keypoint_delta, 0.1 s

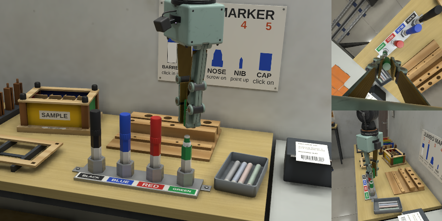R 60 337 941, 1 100 1, -41 -1 91, 23. Camera 508, 1 33 94, 100 -2 0

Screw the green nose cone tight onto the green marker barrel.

R498509492491499520505500475
